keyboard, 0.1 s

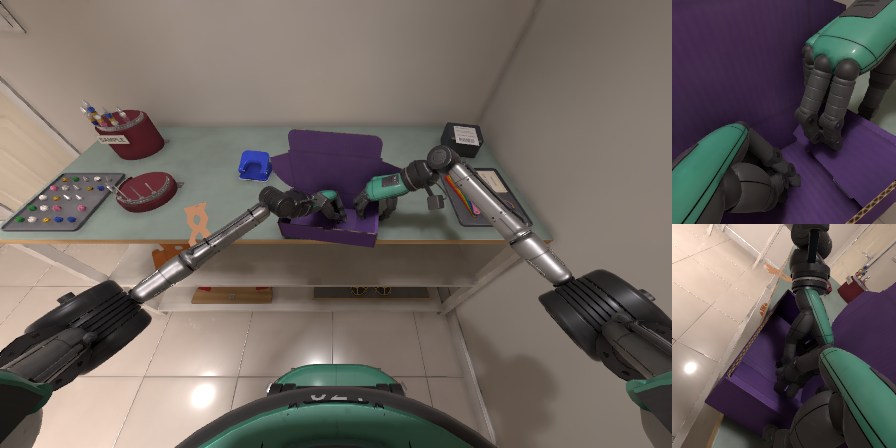R 98 470 392, -11 99 2, -98 -12 13, 35, tips 16 21 124, 24 69 125, 6 73 125, -10 40 66, -21 39 60. L 15 506 406, 48 87 -10, -37 10 -92, 0, tips 14 -56 119, 24 -47 125, 5 -39 118, -10 -43 56, -22 -42 51. Base. Head 0 46. Camera 1302, 0 79 61, 100 0 0

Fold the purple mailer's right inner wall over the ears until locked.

R> d2 f2 k1 l2 x2 thumb -1 1 0 L> thumb -1 8 3 index 1 -3 1 middle 0 -4 2 ring 0 0 -1
